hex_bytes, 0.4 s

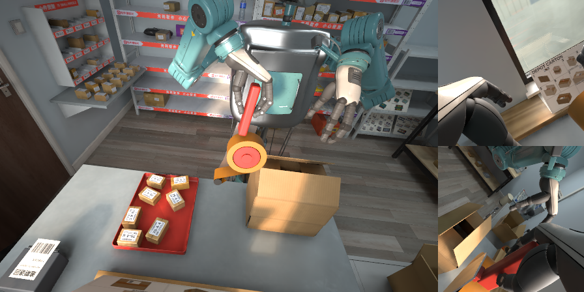R 88 252 429, -3 98 -19, 99 0 -14, 17, tips 15 32 124, 21 63 125, 4 65 125. L 262 265 404, -26 96 -2, 3 3 100, 96, tips 15 9 124, 21 -101 126, 4 -103 125. Base. Camera 797, 4 66 75, 100 -6 0

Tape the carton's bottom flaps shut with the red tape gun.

800800800800800800FAF8008008008008008008008008008008008008008008000008008008008008008008008008008BEB997ED
